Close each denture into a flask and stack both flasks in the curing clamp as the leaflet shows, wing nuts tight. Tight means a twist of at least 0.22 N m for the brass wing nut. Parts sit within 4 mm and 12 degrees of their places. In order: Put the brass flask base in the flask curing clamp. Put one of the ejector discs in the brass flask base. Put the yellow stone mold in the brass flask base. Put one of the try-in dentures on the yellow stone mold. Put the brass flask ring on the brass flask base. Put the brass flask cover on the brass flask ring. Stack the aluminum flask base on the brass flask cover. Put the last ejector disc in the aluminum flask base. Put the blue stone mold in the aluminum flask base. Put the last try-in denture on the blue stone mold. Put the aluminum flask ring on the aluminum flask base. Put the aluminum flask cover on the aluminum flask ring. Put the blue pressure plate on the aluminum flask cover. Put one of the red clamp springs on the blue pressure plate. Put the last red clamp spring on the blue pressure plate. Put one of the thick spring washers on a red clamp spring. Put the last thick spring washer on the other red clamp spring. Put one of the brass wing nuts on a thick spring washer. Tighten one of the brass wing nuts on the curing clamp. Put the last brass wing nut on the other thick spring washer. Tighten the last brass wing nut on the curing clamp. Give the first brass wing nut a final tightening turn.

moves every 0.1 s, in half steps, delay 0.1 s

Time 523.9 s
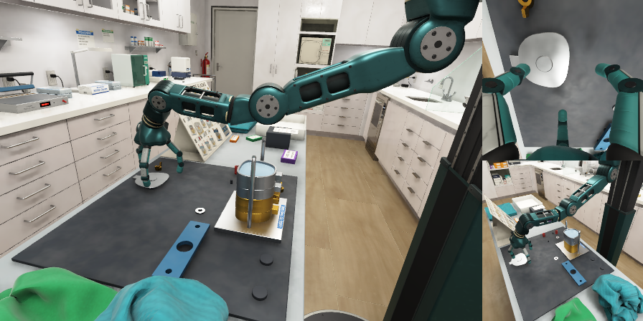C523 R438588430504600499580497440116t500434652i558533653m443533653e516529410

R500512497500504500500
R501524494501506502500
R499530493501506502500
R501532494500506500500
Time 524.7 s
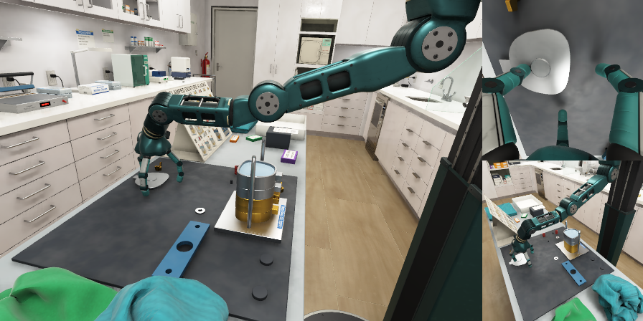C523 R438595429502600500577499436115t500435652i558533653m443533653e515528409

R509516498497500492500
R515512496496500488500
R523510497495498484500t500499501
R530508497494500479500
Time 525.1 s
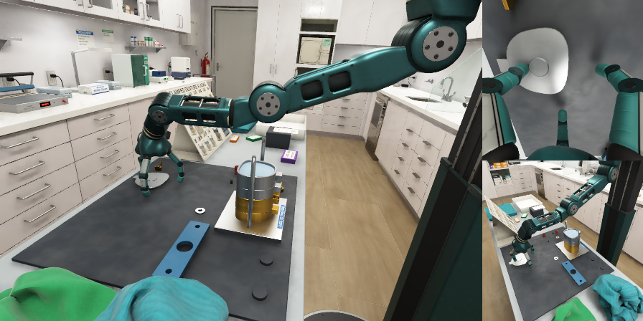C523 R439595428504600500577498436118t500431652i558533653m443533653e515528409

R536506497494500477500t500504502
R542506498494502477500t500507502
R545508495494502477500t500511502
R545508495493502478500t500513502
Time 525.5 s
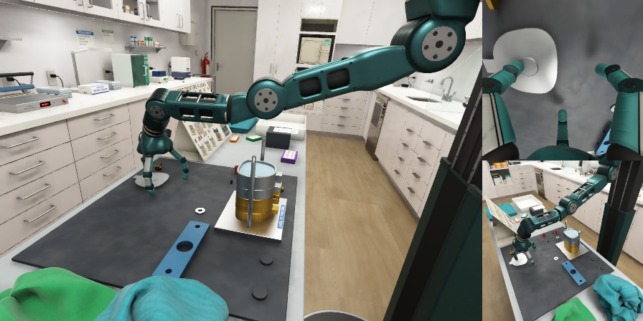C523 R443593428513599499577489437122t500424651i558533653m443533653e514526409

R545510495493502478500t500516502
R543510494494502477500t500518502
R541512494493502478500t500519502
R538510493492502481500t500520502
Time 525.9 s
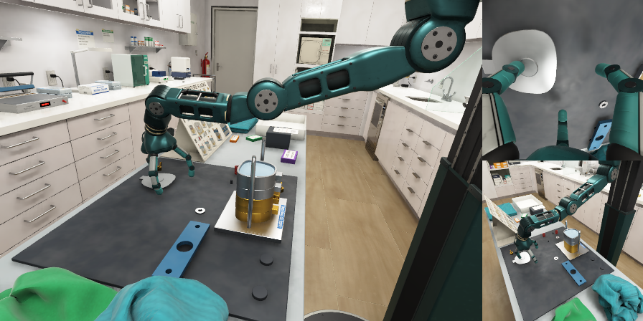C523 R448592427522597499576482437121t500426651i558533653m443533653e514526409

R532500495t500521502
R525488496t500510502i499499500m501500500
R512484499497504492500i494497501m506496501
R498484504500508500500t500501500i490494501m511494501
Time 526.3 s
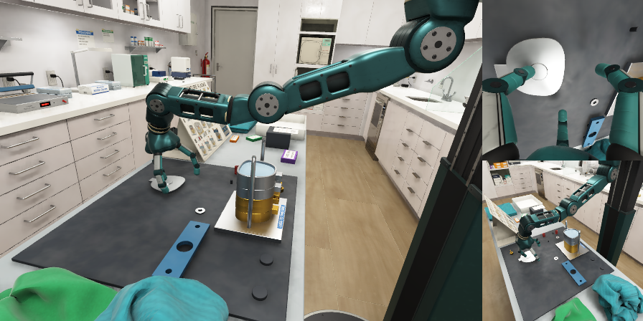C523 R452590427528596496574476437110t500441653i557533653m443533653e515528409

R490492510502512506500i489494500m511493500
R484498515504516512500t500495499i503502499m496502499
R479500519505520516500
R479500522506524518500
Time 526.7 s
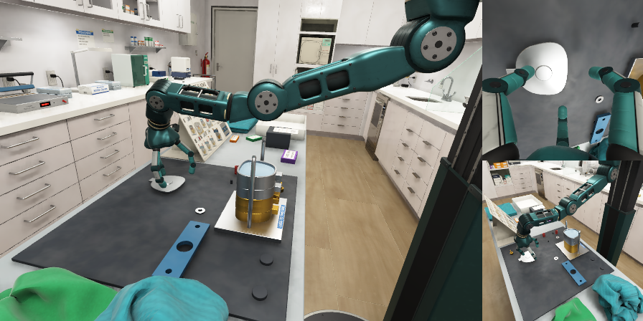C523 R450589429522598496569482430102t500439653i551529653m450529653e515527410

R479500522506524518500
R479498522508524519500
R482498522506522518500
R483498521505518516500
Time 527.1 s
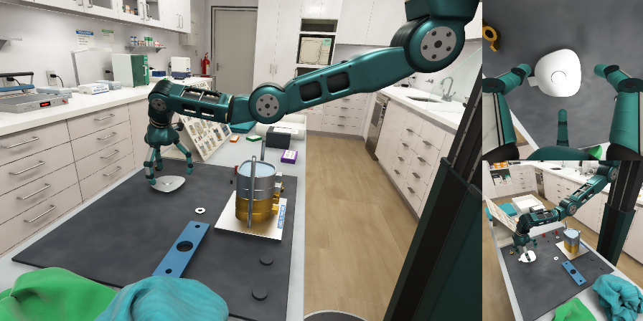C523 R445589433508600498557494418113t500435653i556532653m444532652e515529411

R488498517504514512500
R493498511503510508500
R497498505
hold
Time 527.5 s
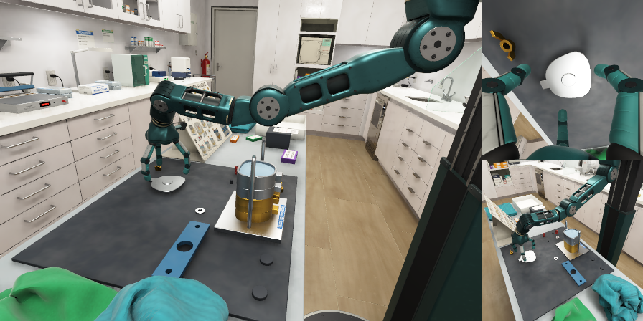C523 R442588437500600500549500413113t500435653i556532652m444532652e516530411

hold
hold
R505510493500504500500t500502500i499499500m501499500
R509520488500510500500
R509530485500510500500
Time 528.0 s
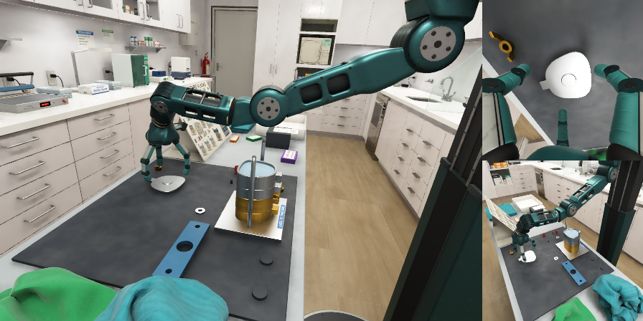C523 R443589436500600500547500412112t500436653i556532652m444532652e516531411

R507534489500508500500
R505534493
R502528496500502500500t500501500i498499500m503499500
R499520498t500504500i496497500m504497500
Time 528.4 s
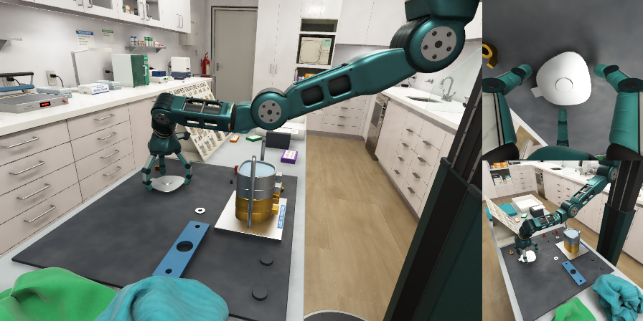C523 R444596434500600500543500410110t500437653i555532652m445532652e517532409

R500510500
R500504500i496497500m505497500
Rt500502500i495497500m505497500
Rt500502500
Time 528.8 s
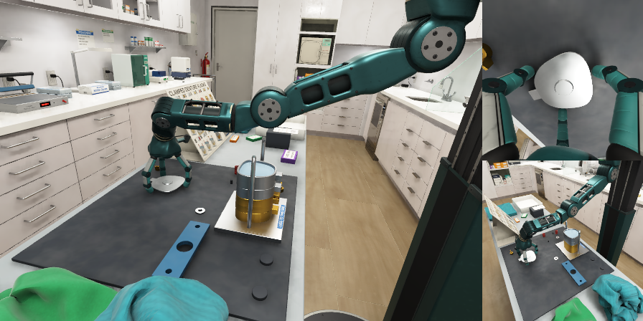C523 R444598434500600500543500410103t500441653i553530652m448530652e516531409

Rt500502500i495497500m505497500
Rt500503500i495497500
Rm505497500
Rt500503500i495497501m505497501
Rt500498500i499499501
Rm505497501
hold
Rt500506500i493496500m507496500
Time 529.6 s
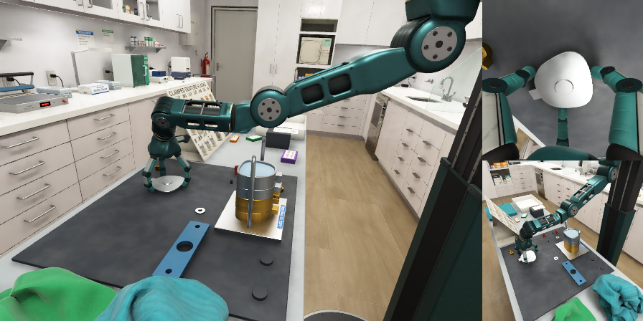C523 R444598434500600500543500410098t500441653i550529653m452528653e516531409

R501502502t500521498i475485496m524486495
R501500502t500534494i459476488m540477487
Rt500537491i455474484m544474483
hold
hold
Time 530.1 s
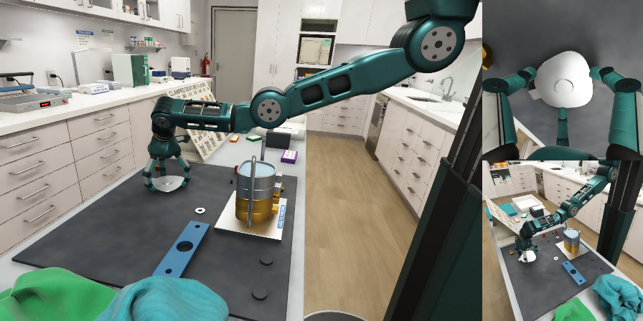C523 R444598434500600500543500410091t500445652i548528652m455526652e516531409

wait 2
R501496502
R501486502e500486500
R500472500e498470501
R500456500e498456501
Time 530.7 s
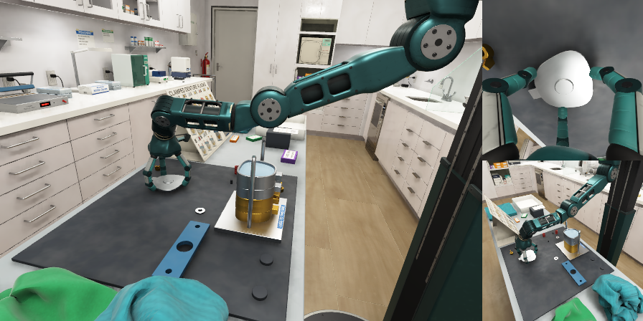C523 R444596434500600500543500410091t500445652i549528652m456525652e517531409

R502446499m541476484e500456500
R500436500e502456499
R500444500e500456500
R500454500e500456500
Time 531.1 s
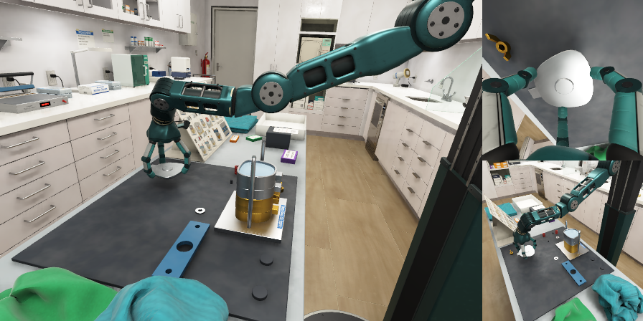C523 R444585434500600500543500410091t500446652i549528652m456525652e517522409

R500458500e500456500
R500456500e500456500
R502454499e500456500
R502454499e500454500
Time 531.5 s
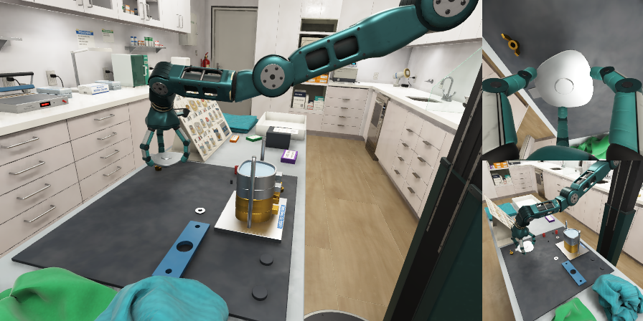C523 R444576434500600500543500410091t500446652i549528652m456525652e517513409

R502452499e500454500
R500452500e500454500
R500456500e498454501
R500466500e498452501
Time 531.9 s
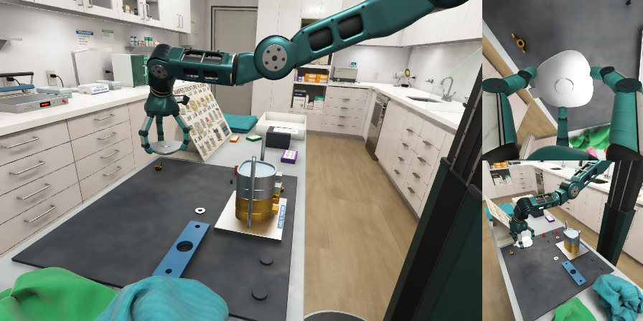C523 R444566434500600500543500410091t500446652i549528652m456525652e517503409

R500478500e498462501
hold
Ri455473484m541477484
Ri455473484m541477484
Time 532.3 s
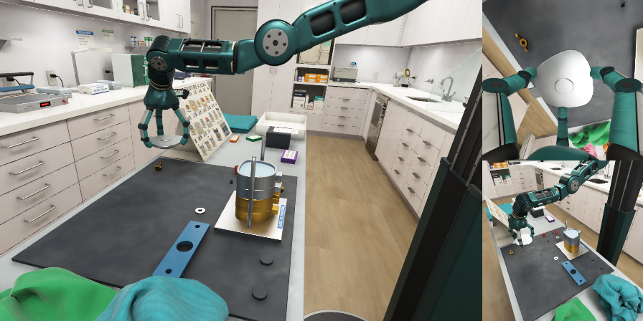C523 R444563434500600500543500410091t500446652i549528652m456525652e516496409

R500496500i455473484m541477484
Ri456473484m541477484
R503496500500504500500i456473484m541477484
R503496500498514501500i456472484m541477484
R504496499498530504500i456472484m541478484
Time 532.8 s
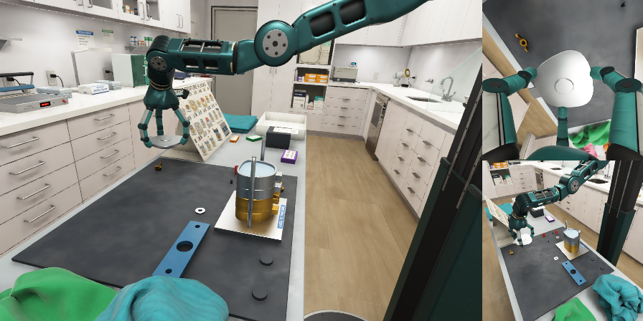C523 R444563434500600500542500409091t500446652i549528652m456525652e517496409

R509496498496552508500i456472484m541478484
R516494495495568509500i456472484m541478484
R522494493493580508500i456472484m541478484
R528494491495584507500i456472484m541478484
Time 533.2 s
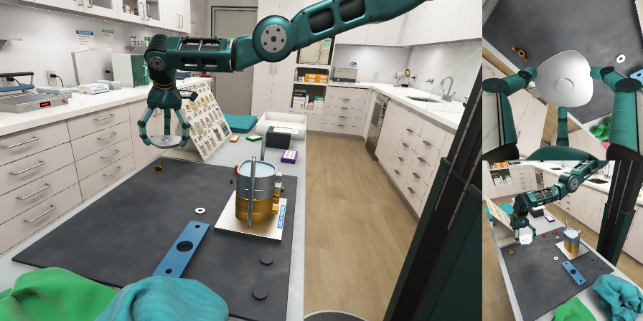C523 R446562434495600498509498400091t500446652i549528652m456525652e515494409

R531494491494586505500i456472485m541478485
R534498491494588505500i456472485m541478485
R531496494492588506500i456472484m541478484
R529498492491588505500i456472484m541478484
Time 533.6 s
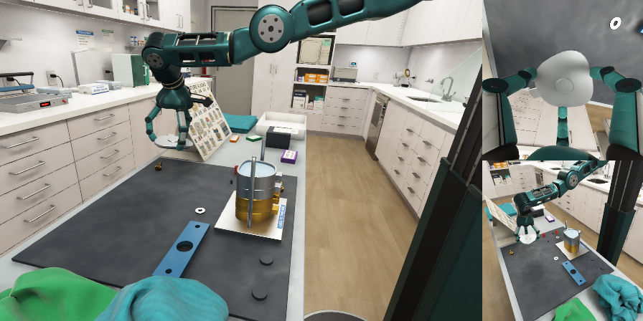C523 R451562432488599499450493414091t500446652i549528652m456525652e513489409

R528500491490586503500i456472484m541478484
R525498490490586503500i456472484m541478484
R522500493490588503500i456471485m541478485
R518502494491588502500i456471485m541479485
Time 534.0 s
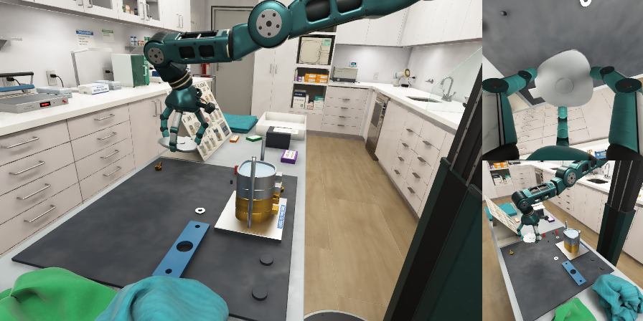C523 R457562430485599501409486461091t500446652i549528652m456525652e513488412

R515502493490586500500i456471484m541479484
R512502493489586499500i456471484m541479484
R511502494488588497500i456471484m541479484
R508498497489588496500i456471485m541479485
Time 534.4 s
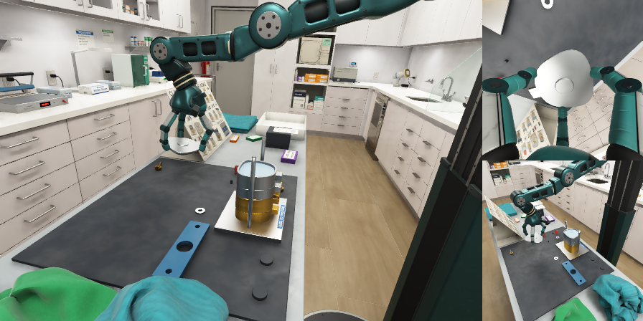C523 R460563428486599504404485523091t500446652i549528652m457525652e514487416

R509500495491586492500i456471485m541479485
R508498497491584492500i456471484m541479485
R509498495491580492500i456471484m541479485
R513496497493578491500i456471484m541479485
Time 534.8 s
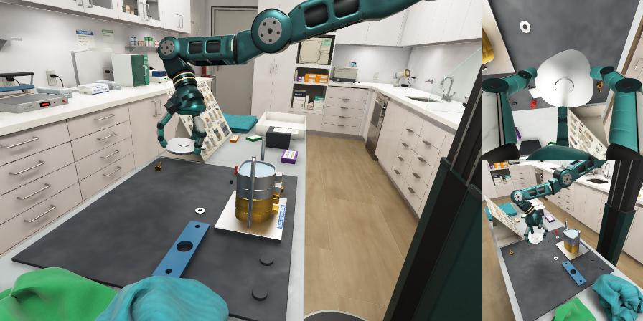C523 R461563427493600504436492576091t500446652i549528652m457525652e516491421

R518490496494574492500i456471484m541479485
R523486497493572495500i456471484m541480485
R532482495495572497500i456471484m541480485
R539476495497574500500i456471484m541480485
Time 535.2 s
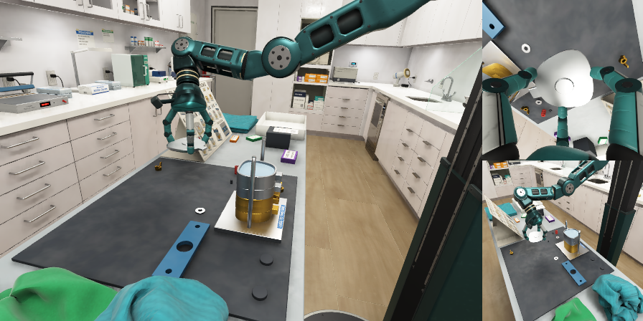C523 R465562426500600501484499599091t500446652i549528652m457525652e525505422

R548470493498576501500i456471484m541480485
R553466494500580503500i456471484m541480485
R559462492501584502500i456471484m540480485
R564458491502586499500i456471484m540480485
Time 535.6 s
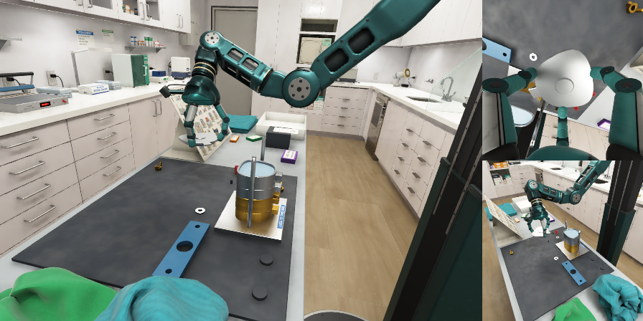C523 R474556425500600499538501592091t500446652i549528652m457525652e539522420

R567456491502586499500i456471485m540480486
R564458491500582500500i456471484m540480486
R557462491500572500500i456471484m540480486
R545468493500558500500i456471484m540481486
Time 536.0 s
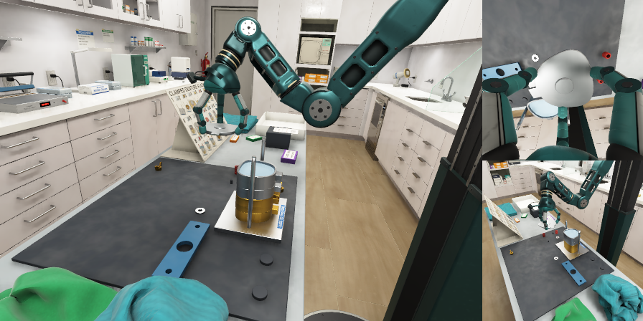C523 R488548423499600500585501553091t500446652i549528652m456525652e551532415

R532478495500540500500i456470484m540481486
R519488498502524499500i456470484m540481486
R507494499i456470484m540481486
Ri456470484m540481486
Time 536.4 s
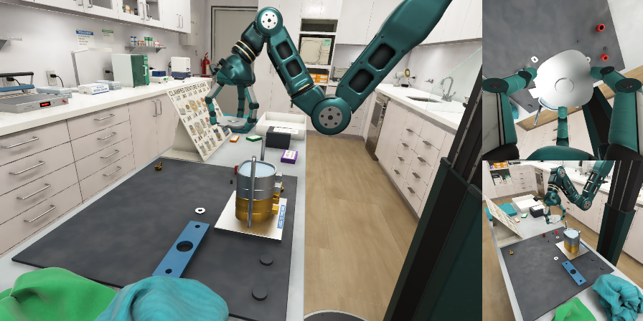C523 R495543422499600500597501524091t500446652i549528652m456525652e555534412

R500498500i456470484m540481486
Ri456470484m540481486
Ri456470484m540481486
Ri456470484m540481486
Ri456470484m540482486 B500500502
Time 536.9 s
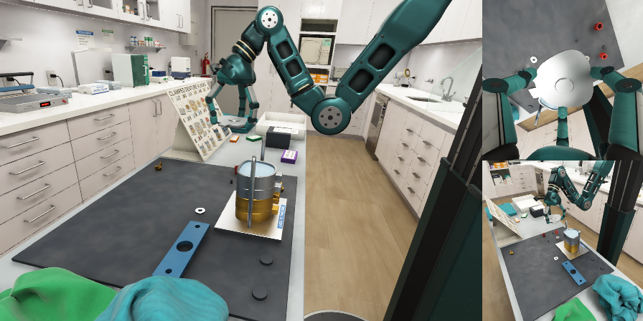C523 R495543422499600500597501523091t500446652i549528652m456525652e555534412

Ri456470484m540482486 B500500509
Ri456470484m540482487 B500500521
Ri456470484m539482487 B500500535
R500498497i456470484m539482487 B500500548
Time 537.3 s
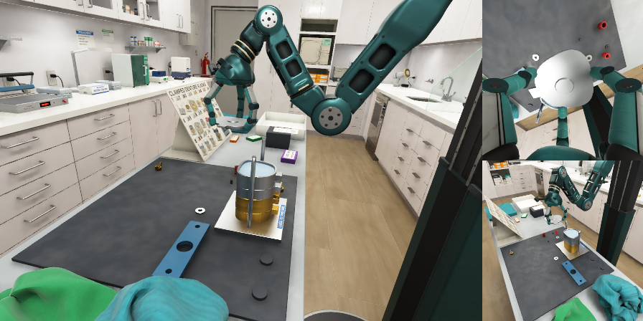C523 R494543418499600500596501527091t500446652i549528652m456525652e554534411

Ri456470484m539482487 B500500558
R499498496i456470484m539482487 B500500566
Ri456470484m539482487 B500500572
Ri457470484m539482487 B500500577
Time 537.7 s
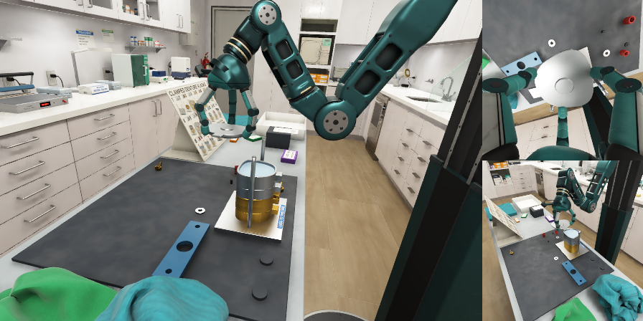C523 R492543397499600500590500543091t500446652i549528652m456525652e552534401

Ri457470484m539482487 B500500580
Ri457470484m539482487 B500500580
Ri457470484m539483487 B500500578
Ri457470484m539483487 B500500574
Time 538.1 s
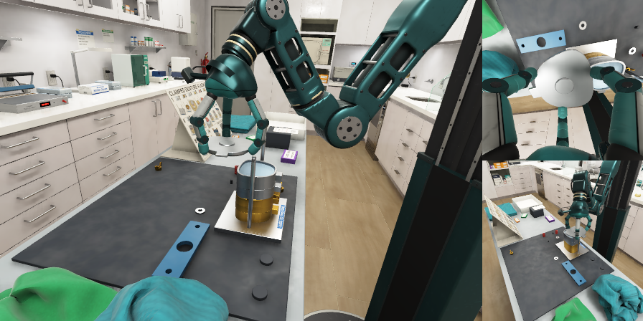C523 R494543369499600500578500563091t500446652i549528652m456525652e552534387

Ri457470484m539483487 B500500568
Ri457470484m539483487 B500500559
Ri457470484m539483487 B500500548
Ri457470484m539483488 B500500537
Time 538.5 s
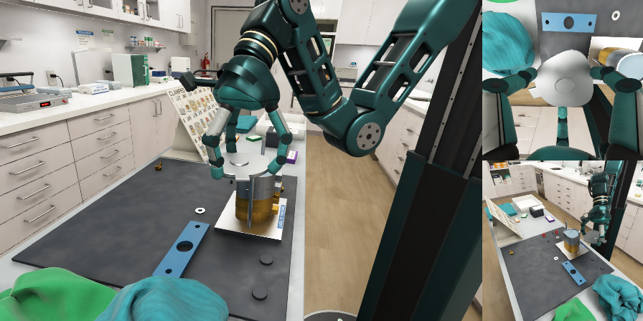C523 R501543347499600500565500576091t500446652i549528652m456525652e554534376

R500498503t501535492i457470484m539483488 B500500525
Rt501535492i457470484m539483488 B500500512
R501500504t501535492i457470484m539483488 B496500506
Rt501535492i457470484m539483488 B486500511
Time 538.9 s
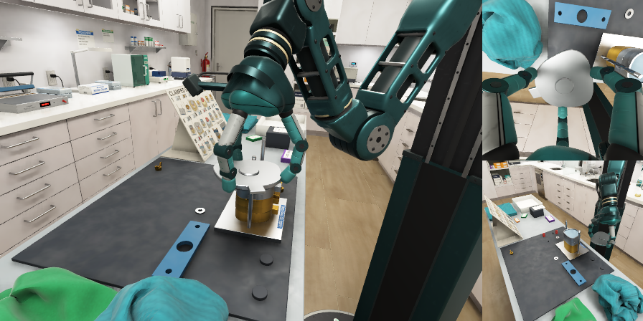C523 R504543341499600500560500580091t500446652i549528652m456525652e556534371

R502498503t501535492i457470484m539484488 B474499523
R508494501498500501500t501535492i457470484m538484488 B463499535
R513492500t501535492i457470484m538484488 B453498543
Rt501535492i457470484m538484488 B445498550
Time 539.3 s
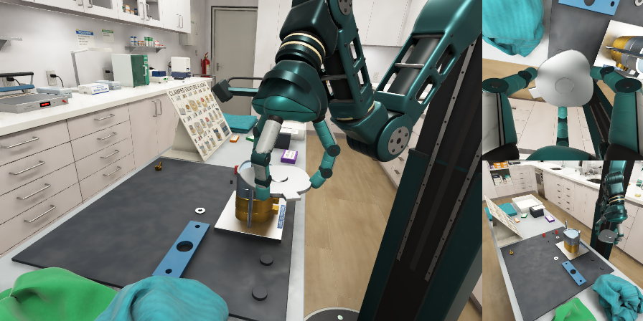C523 R518543337500600499554501584091t500446652i549528652m456525652e566534372

Rt501535492i457469484m538484488 B438497557
Rt501535492i457469484m538484488 B434496561
R501498502t501535492i457469484m538484488 B432496564
Rt501535492i457469484m538484488 B432496562
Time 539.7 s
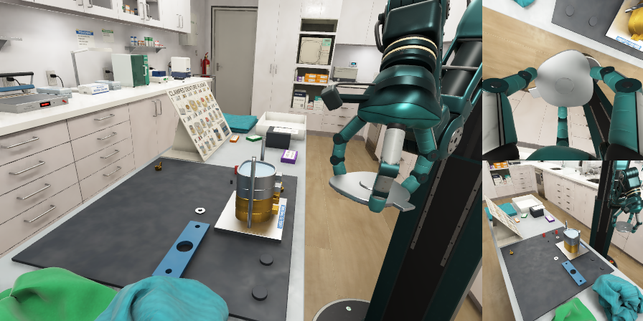C523 R553543334500600499539501592091t500446652i549528652m456525652e593534376

Rt501535492i457469484m538484488 B434496561
Rt501535492i457469484m538484488 B438496557
Rt501535492i457469484m538485489 B444497551
Rt501535492i457469484m538485489 B452498542
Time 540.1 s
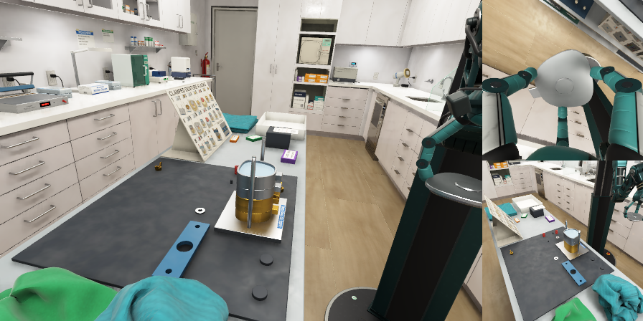C523 R590543337499600499522501598091t500446652i549528652m456525652e621534385

R493500501t501535492i457469484m538485489 B462498534
Rt501535492i457469484m538485489 B473499524
Rt501535492i457469484m538485489 B485499513
R493502495t501535492i457469484m538485489 B495499502
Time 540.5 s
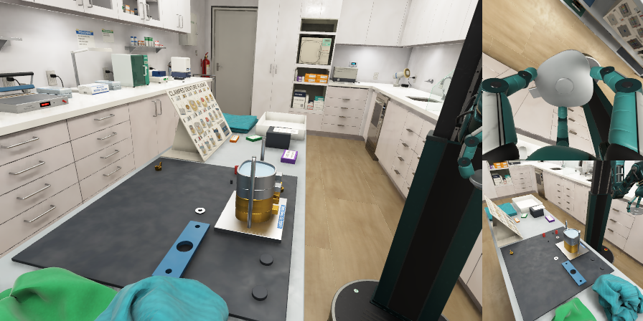C523 R608542342499600499513501599091t500446652i549528652m456525652e637534393

Rt501535492i457469484m538485489 B501499493
Rt501535492i457469484m538485489 B502499484
Rt501535492i457469484m538485489 B503499474
R501496504t501535492i457469484m538485489 B503499464
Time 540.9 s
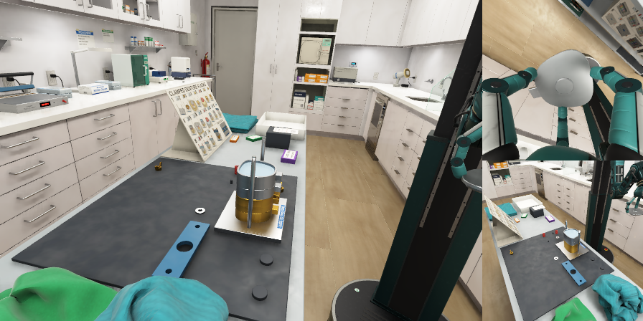C523 R604543343500600499516501599091t500446652i549528652m456525652e637534395

Rt501535492i457469484m537486489 B504499455
R500498503t501535492i457469484m537486489 B505499447
R497500500t501535492i457469484m537486489 B506499439
Rt501535492i457469484m537486489 B506499433
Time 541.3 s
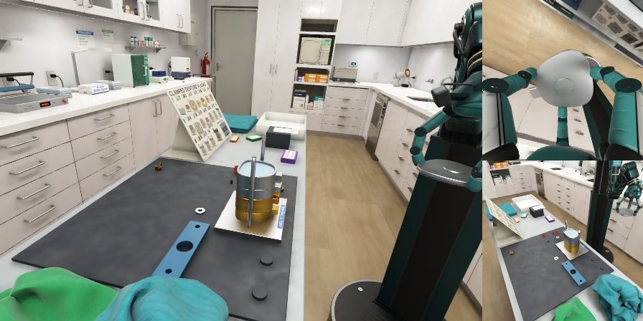C523 R590543353499600499529501596091t500446652i549528652m456525652e630534399

R497500500500502500500t501535492i457469484m537486489 B506499427
R500498503t501535492i457469484m537486489 B506499423
Rt501535492i457469484m537486489 B507499419
Rt501535492i457469484m537486489 B507499417
